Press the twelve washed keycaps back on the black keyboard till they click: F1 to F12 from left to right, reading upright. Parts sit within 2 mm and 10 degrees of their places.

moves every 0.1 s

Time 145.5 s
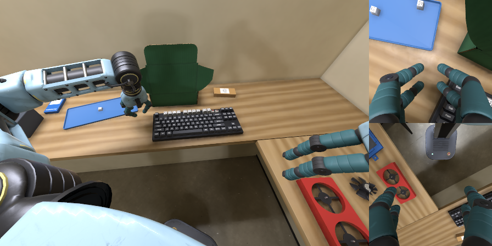C551 R559557268500600500408500540112t519434631i519566631m481566631r481434631e619530229 L450603352483594529586499552022t519519631i519481631m481480631r481520631e394552299

L450499511501512501500
L454499515501510502500
L458500518501508501500
L461500522501507501500
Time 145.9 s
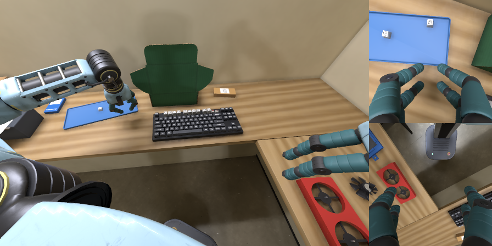C551 R559557268500600500408500540112t519434631i519566631m481566631r481434631e619530230 L436604357486594531591499542022t519519631i519481631m481480631r481520631e388555289

L465499525501505501500
L470499528502504501500
L474498531502503501500
L478499535502503501500
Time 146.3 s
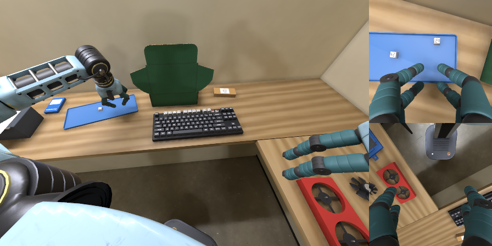C551 R559557268500600500408500540112t519434631i519566631m481566631r481434631e619530230 L426603366487594533593500538022t519519631i519481631m481480631r481520631e387555287

L482500539
L486502543502502501500
L491506544
L495510542
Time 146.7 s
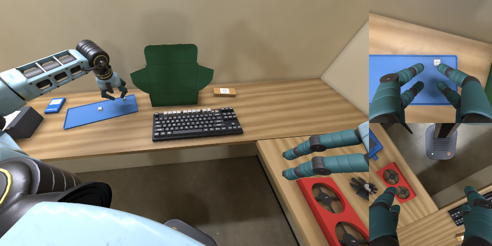C551 R559557268500600500408500540112t519434631i519566631m481566631r481434631e619530229 L421605379487593534593500536022t519519631i519481631m481480631r481520631e390554293

L499513537
L501516529
L501515520
L501511511
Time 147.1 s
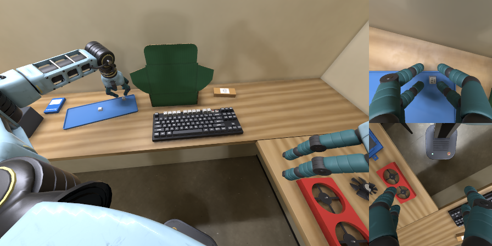C551 R559557268500600500408500540112t519434631i519566631m481566631r481434631e619530229 L421609388487593534593500536022t519519631i519481631m481480631r481520631e394554300

hold
hold
hold
hold
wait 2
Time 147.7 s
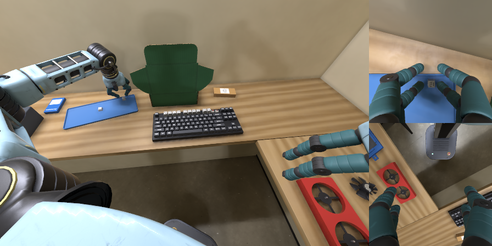C551 R559557268500600500408500540112t519434631i519566631m481566631r481434631e619530229 L421610389487593535593500536022t519519631i519481631m481480631r481520631e395554301

L503499498
hold
hold
hold
L501499499
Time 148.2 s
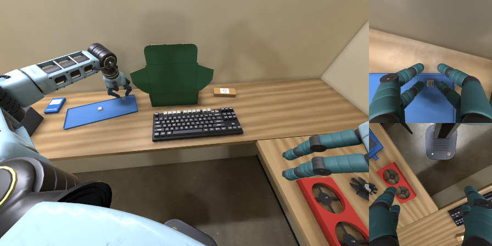C551 R559557268500600500408500540112t519434631i519566631m481566631r481434631e619530229 L422610389487593535593500536022t519519631i519481631m481480631r481520631e395554301

hold
hold
L501505499t500499500i500503499m500503499r500497499
L501510499501501500500t500496499i500507498m500508498r500492498
L501512499t500498499i500503499m500504499r500496499
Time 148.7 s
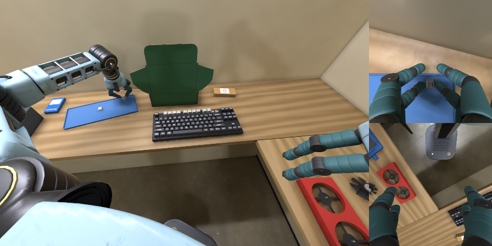C551 R559557268500600500408500540112t519434631i519566631m481566631r481434631e619530229 L422612389487593535593500536016t519517631i519485630m481484630r481516630e395554301

L501509498t500497499i500505499m500505499r500495499
L501505498t500501501i500499501m500499501r500501501
Lt500498500i500504499m500504499r500496499
Lt500498500m500504499r500496499
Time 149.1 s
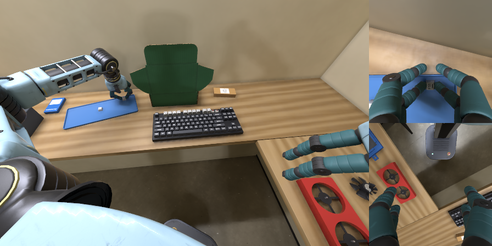C551 R559557268500600500408500540112t519434631i519566631m481566631r481434631e619530229 L422614389487593536594500535014t519517631i519486630m481485631r481514630e395554301

L500500499t500496498i500505498m500506498r500495498
Lt500497499i500503499r500495498
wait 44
L500499498
L500495498
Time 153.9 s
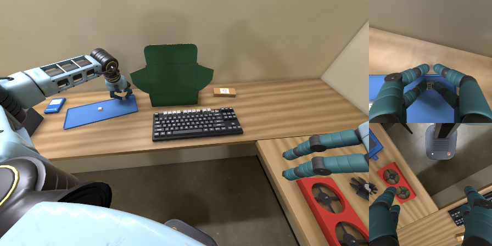C551 R559557268500600500408500540112t519434631i519566631m481566631r481434631e619530229 L422614389487593535594500535006t519512629i519491629m481487630r481513630e395554301

L500490498
L500482499
L501476498
L501471493500503500500
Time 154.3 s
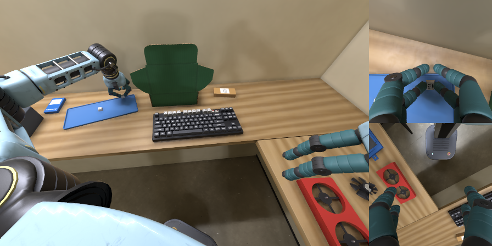C551 R559557268500600500408500540112t519434631i519566631m481566631r481434631e619530229 L422610389487593536594499535006t519512629i519491629m481487630r481513630e395554300

L502469485500506501500
L503468475500511501500
L504469467500515500500
L507472460500519500500
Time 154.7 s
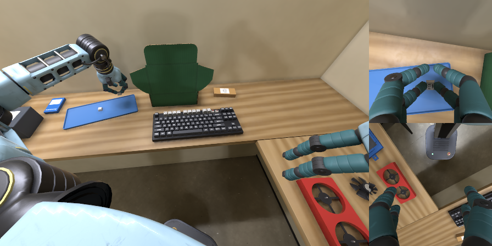C551 R559557268500600500408500540112t519434631i519566631m481566631r481434631e619530229 L423600382491592537597500524006t519512629i519491629m481487630r481513630e392553296

L510477457500522500500
L515480457500523500500
L518484458499524500500
L523486461499524500500
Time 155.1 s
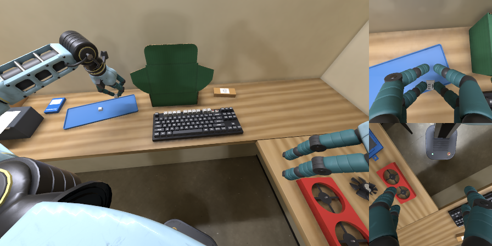C551 R559557268500600500408500540112t519434631i519566631m481566631r481434631e619530230 L427595371498592539600500504006t519512629i519491629m481487630r481513630e386554286

L526487464499524500500
L530489467499524500500
L532490469499525500500
L536492472499525500500
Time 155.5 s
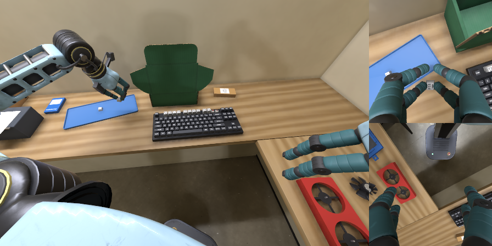C551 R559557268500600500408500540112t519434631i519566631m481566631r481434631e619530230 L435592362508592538598500479006t519512629i519491629m481487630r481513630e385554282

L540493475499525500500
L544495478499525499500
L547497480499524499500
L550499483500524499500
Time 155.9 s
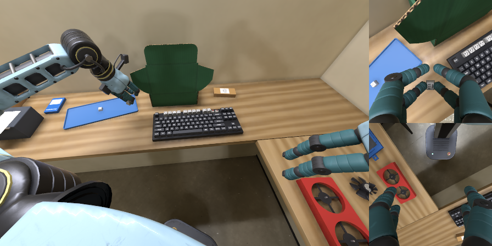C551 R559557268500600500408500540112t519434631i519566631m481566631r481434631e619530230 L450590354518593533588500452006t519512629i519491629m481487630r481513630e385554284

L554500486500524500500
L557502490500524500500
L561503492500525500500
Re500500500 L564505495500524499500e527492541
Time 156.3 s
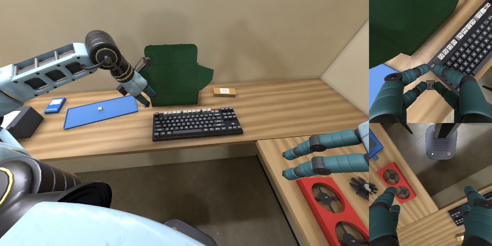C551 R559557268500600500408500540112t519434631i519566631m481566631r481434631e619530230 L467591352525593528573501432006t519512629i519491629m481487630r481513630e390553293

L567506498500524499500
L571508501500524499500
L574510504500524499500
L578511507500524499500
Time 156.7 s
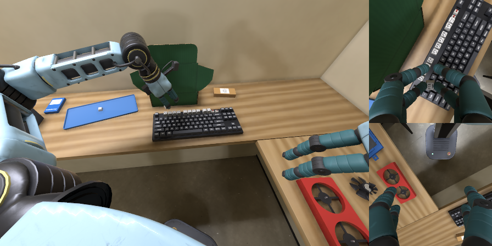C551 R559557268500600500408500540112t519434631i519566631m481566631r481434631e619530230 L485593352531593521556500417006t519512629i519491629m481487630r481513630e401550307

L581513510501524499500
L585514513501524499500e571496542
L587516515501524499500
L583518516501522499500
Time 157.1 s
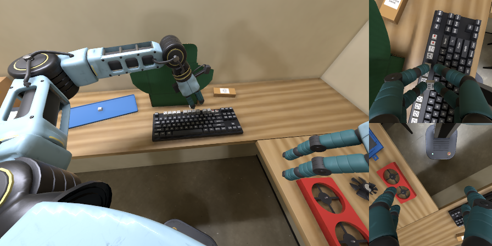C551 R559557268500600500408500540112t519434631i519566631m481566631r481434631e619530229 L513598357535593510531499405006t519512629i519491629m481487630r481513630e420549320

L576519516501519499500
L561520514501515499500
L546518510501511498500
L528513506
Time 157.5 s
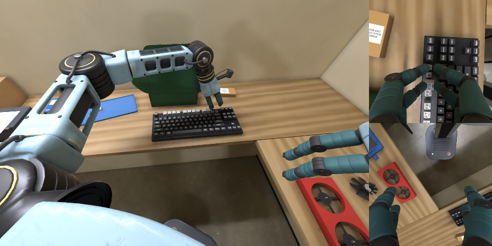C551 R559557268500600500408500540112t519434631i519566631m481566631r481434631e618530229 L532604361537593504515499401006t519512629i519491629m481487630r481513630e440551326

hold
L504503502502501499500
hold
L499500500501500500500
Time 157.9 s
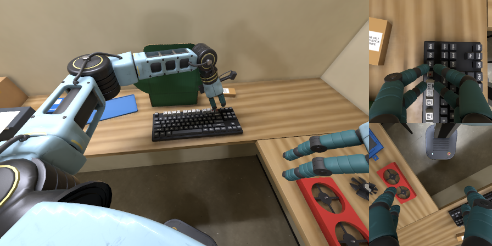C551 R559557268500600500408500540112t519434631i519566631m481566631r481434631e618530229 L534605362538593505513500401006t519512629i519491629m481487630r481513630e444552327

hold
Lt500499500i500502500m500507498r500494498
L500502500t500496499i500506498m500511496r500490496
L499504500i500506498r500489496
L499508500t500497499i500505498
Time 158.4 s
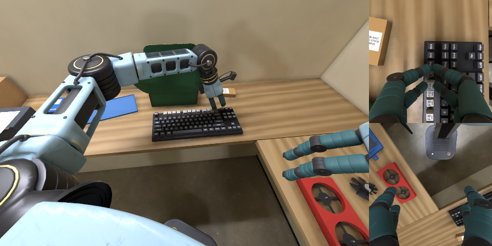C551 R559557268500600500408500540112t519434631i519566631m481566631r481434631e618530229 L534606362537593505513500401000t519509629i519495627m481487630r481513630e444553327

L499509499i500502499
L499509499t500500499i500501500m500509497r500491497
L500507499t500501500i500499500m500508497
L500505499t500502501i500497501m500505498r500494498
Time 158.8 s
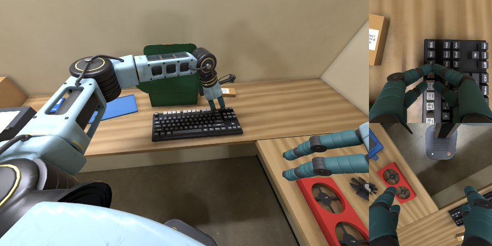C551 R559557268500600500408500540112t519434631i519566631m481566631r481434631e618530229 L534609362537593505513500401000t519510628i519495628m481487630r481513630e444554327

L499502499t500504502i500492503m500500499r500499500
L499495499t500506503i500490504m500497501r500503501
L499490499t500505502i500491503m500496501r500503501
L499488499r500503500
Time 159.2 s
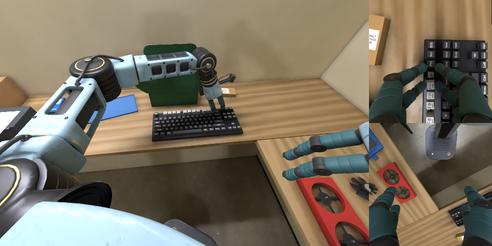C551 R559557268500600500408500540112t519434631i519566631m481566631r481434631e618530229 L534607362537593505513500401014t519516631i519485631m481484631r481515631e444554327

L499490499t500495500i500504500m500504500r500496500
Li500505500
L499498499t500494500i500505500m500505500
Lt500498499i500502499m500502499r500498499
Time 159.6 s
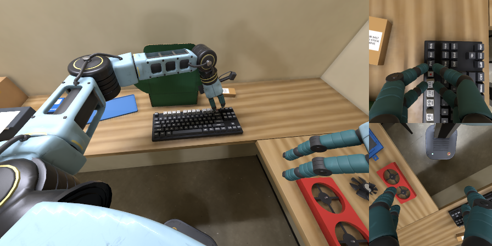C551 R559557268500600500408500540112t519434631i519566631m481566631r481434631e618530229 L534606362538593505513500401006t519511631i519489631m481488631r481512631e444553327

L499502499t500495498i500507497m500507497r500493497
L500504499t500499500i500501500m500502500r500498500
L500506499t500500501
L501508499t500502501
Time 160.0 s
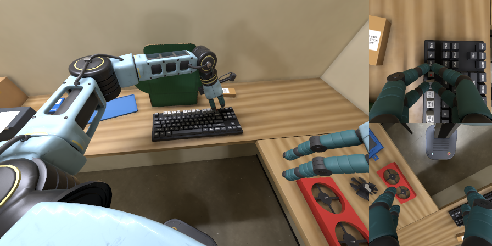C551 R559557268500600500408500540112t519434631i519566631m481566631r481434631e618530229 L534607362537593505513500401002t519509631i519491631m481491630r481509630e444553327

L501508499
L501508499
Lr500501501
L501508500
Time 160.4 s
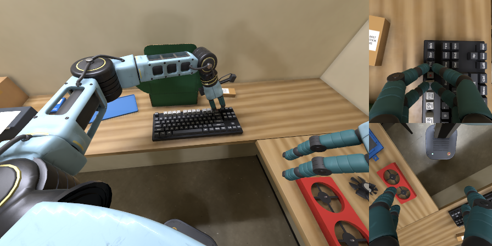C550 R559557268500600500408500540112t519434631i519566631m481566631r481434631e619530230 L535608363537593505513500401003t519510631i519491631m481491630r481509630e445554328

Lm500500501r500502502
L500507500m500499501
hold
Lm500499501
hold
Lr500503502
L500509500r500503503
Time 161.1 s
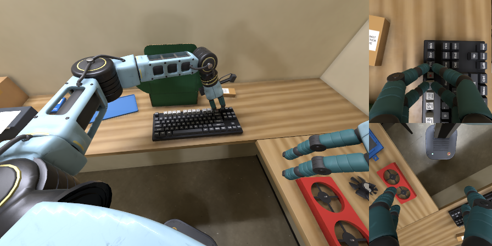C550 R559557269500600500408500540112t519434631i519566631m481566631r481434631e619530230 L535608363537593505513500401003t519510631i519491631m481491631r481508630e446554328

L500510500m500499502
hold
Lr500504503
Lr500505503
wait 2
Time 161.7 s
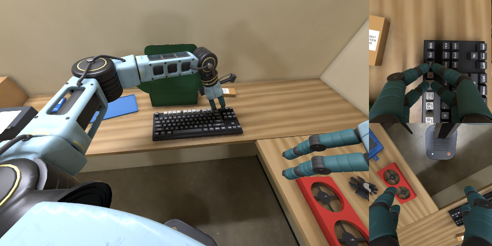C550 R559557269500600500408500540112t519434631i519566631m481566631r481434631e619530231 L535608363537593505513500401003t519510631i519491631m481491632r481508631e446554328

L501500500t500509500i500490500m500488500r500516502
L500490500500499500500m500487500r500519502
L498487497500494501500t500508500m500485500r500520502
L494484492500487503500m500495499r500509500
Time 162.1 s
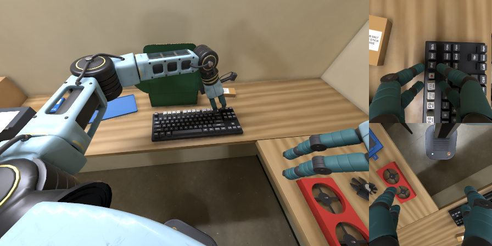C551 R559557268500600500408500540112t519434631i519566631m481566631r481434631e618530229 L535607363536593505515500401019t519518631i519482631m481480632r481523633e445553326

L487488485499476506500m500501499r500498499
L481492482497466508500r500494499
L476496481495457509500r500494499
L472499481494452510500e494484498
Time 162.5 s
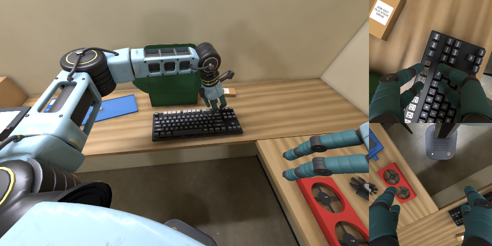C550 R559557268500600500408500540112t519434631i519566631m481566631r481434631e619530230 L530604359527595513543500410022t519519631i519481631m481480631r481521632e443549327

L468501482493448509500e494485498
L465501483493447508500
L461501483492446507500
L459500484492446506500
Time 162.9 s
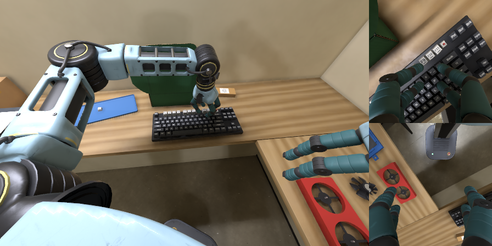C551 R559557268500600500408500540112t519434631i519566631m481566631r481434631e618530229 L519604353510598516587499451022t519519631i519481631m481480631r481520631e439545326

L456501485491446504500
L455501487492446503500
L452501488492446502500
L451501489493446501500
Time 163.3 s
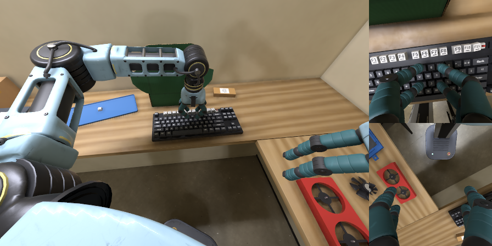C551 R559557268500600500408500540112t519434631i519566631m481566631r481434631e618530229 L505604349500599510600499505022t519519631i519481631m481480631r481520631e432545324

L449500489494446500500e462499488
L448500490495446499500
L447500491496446499500
L446500492497447499500
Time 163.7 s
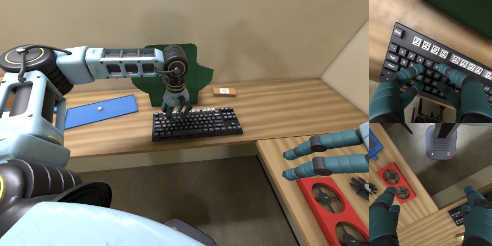C551 R559557268500600500408500540112t519434631i519566631m481566631r481434631e619530229 L490604346498600505582499558022t519519631i519481631m481480631r481520631e420545320

L445501492497447499500
L445500493498446500500
L444500495498446500500
L444500497499446501500
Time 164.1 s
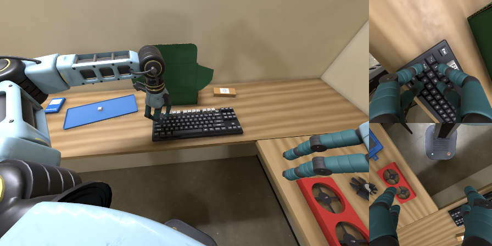C551 R559557268500600500408500540112t519434631i519566631m481566631r481434631e619530229 L473605344497600502538499592022t519519631i519481631m481480631r481520631e407547312

L444500499499446502500
L443500500499446503500
L443499502499446504500
L443499504499446504500
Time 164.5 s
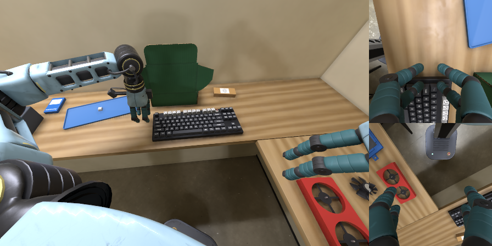C551 R559557268500600500408500540112t519434631i519566631m481566631r481434631e619530229 L459605344495600499490500600022t519519631i519481631m481480631r481520631e397551303

L443499507498446505500
L443499510498446505500
L442499513496447506500
L441498516495447506500
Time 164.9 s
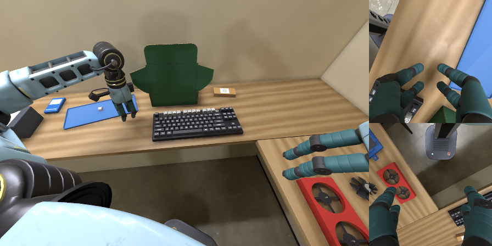C551 R559557268500600500408500540112t519434631i519566631m481566631r481434631e619530230 L441605346493600494438501579022t519519631i519481631m481480631r481520631e391553295

L440498519494446506500
L439498522493446505500
L438498525491446505500
L438499527490447504500
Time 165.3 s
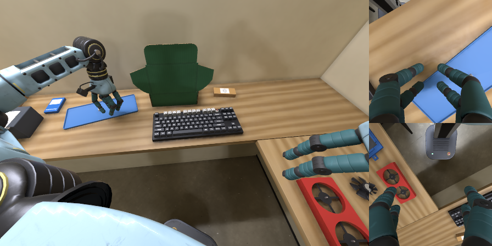C551 R559557268500600500408500540112t519434631i519566631m481566631r481434631e619530229 L421604353496598481404501527022t519519631i519481631m481480631r481520631e390553294

L441504527490451503500
Re500500501 L447511526491457502500e515495520
L457517522493466501500
L468519517496475501500
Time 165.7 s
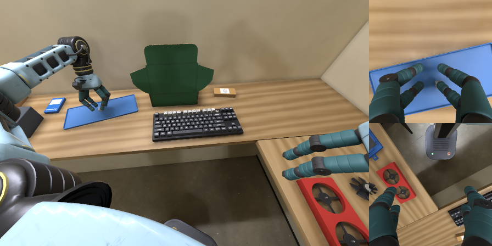C551 R559557268500600500408500540112t519434631i519566631m481566631r481434631e619530229 L406608360506595470401501483022t519519631i519481631m481480631r481520631e394553299

L479515510498484501500
hold
hold
hold
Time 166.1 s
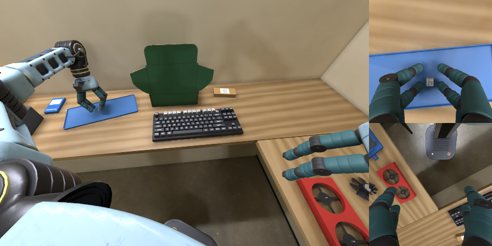C551 R559557268500600500408500540112t519434631i519566631m481566631r481434631e619530229 L402611362508595470404500473022t519519631i519481631m481480631r481520631e397553302

hold
hold
L502505499500501500500t500499500r500499500
L502510498500502500500t500496499i500505499m500505499r500494498
L502512498t500498500i500502500m500502500r500498500
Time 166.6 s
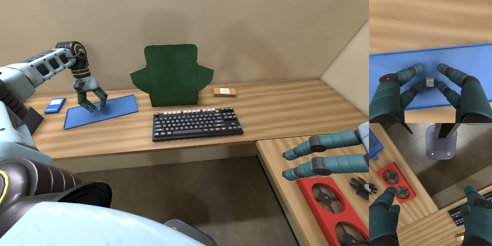C551 R559557268500600500408500540112t519434631i519566631m481566631r481434631e619530229 L402612363508595470404500473022t519519631i519481631m481480631r481519631e397553303

L501510498t500497499i500505499m500504499r500495499
Lt500497501i500503501m500503501r500497501
L501502499t500497500
Lt500499500i500502500m500501500r500498500
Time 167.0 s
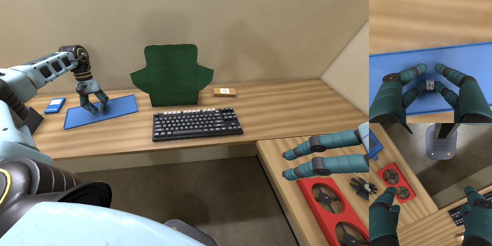C551 R559557268500600500408500540112t519434631i519566631m481566631r481434631e619530229 L402615362508595470403500475013t519514631i519486631m481485631r481514631e397553303

L501499499t500496499i500506498m500506498r500493498
L501496499t500499500i500501500m500502500r500498500
L501491499
L500483499
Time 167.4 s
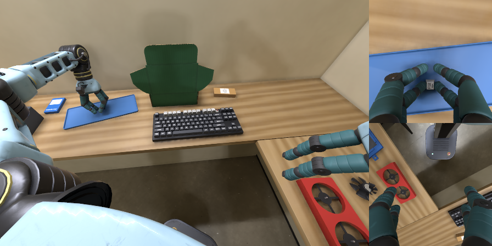C551 R559557268500600500408500540112t519434631i519566631m481566631r481434631e619530229 L402614363508595470403500475008t519512631i519488631m481485631r481514632e397553303

L502476497501501500500m500502500
L509470493502506500500
L518468488504513500500m500503499r500498499
L532475481506524500500
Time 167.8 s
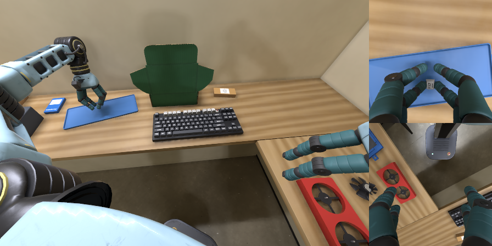C551 R559557268500600500408500540112t519434631i519566631m481566631r481434631e619530229 L404607362506596471402500479009t519513631i519487631m481486632r481514632e395552301

L544485474508534500500
L554494470509543499500r500498499
L560498468510549498500
L563500469509552497500
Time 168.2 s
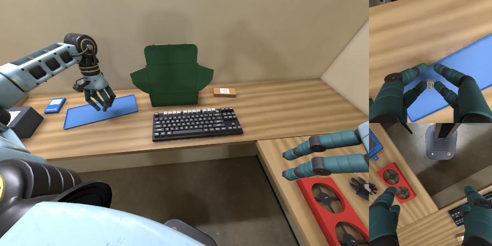C551 R559557268500600500408500540112t519434631i519566631m481566631r481434631e619530230 L418603355496598480402500518009t519513631i519487631m481486631r481514631e391553295

L563501471508553496500m500503499
L563501474507554495500r500497499
L562501477506554494500
L561501481504554493500
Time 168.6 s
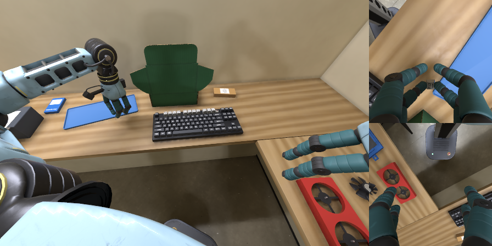C551 R559557268500600500408500540112t519434631i519566631m481566631r481434631e619530230 L437604348492599492426499567009t519513631i519487631m481486631r481514631e391553294

L560501484503554493500
Re500500499 L559501487502554493500r500497498e516491522
L559501489501554494500
L559500492500554495500
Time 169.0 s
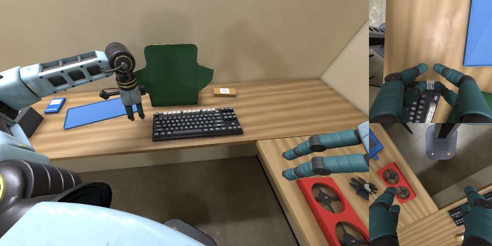C551 R559557268500600500408500540112t519434631i519566631m481566631r481434631e619530230 L452604345495600498466500594009t519513631i519487631m481486631r481514631e395551300

L558500494500554496500m500504499r500496499
L558500497500554496500
L558500499499554497500
L558500501499554498500
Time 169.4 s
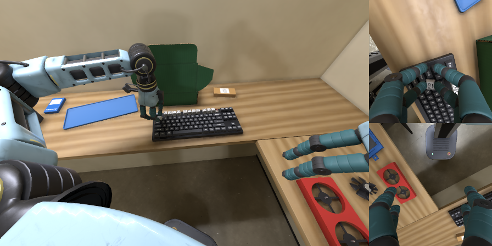C551 R559557268500600500408500540112t519434631i519566631m481566631r481434631e619530229 L470604344498600500522500598009t519513631i519487631m481486631r481514631e404548310

L558500502500554499500e545490530
L558500503500554499500e548492528
L557500504501554499500e550492525
L556500506502554500500e551495522
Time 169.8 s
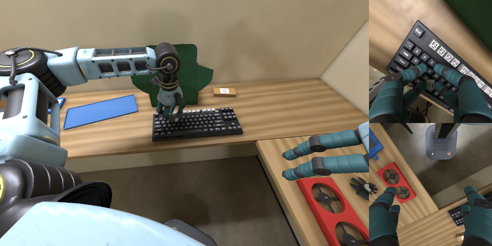C551 R559557268500600500408500540112t519434631i519566631m481566631r481434631e619530229 L489604345499600500575501566010t519513631i519487631m481486631r481514631e418545319

L555500507503554500500e552496519
L554499508504554500500
L553499508504554500500
L551499509505554499500
